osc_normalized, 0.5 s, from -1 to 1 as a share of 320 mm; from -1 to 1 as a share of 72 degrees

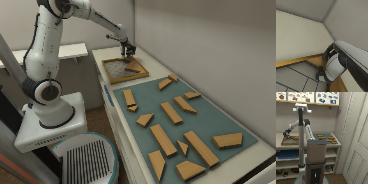R 596 430 870, -4 4 -100, 72 69 0, 22, tips 24 37 156, 24 95 157, 9 64 89, -15 60 80, -31 59 73. Base. Camera 269 -590 1326, 31 73 -61, 92 -40 0

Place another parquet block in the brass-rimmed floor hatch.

[0.000, 0.000, -0.001, 0.000, 0.000, 0.000, 0.61, -0.006, -0.060, 0.018, -0.009, 0.051, 0.016, 0.000, 0.000, 0.000, 0.001, -0.004, 0.001, -0.002, 0.000, 0.002, 0.000, 0.000, 0.000]
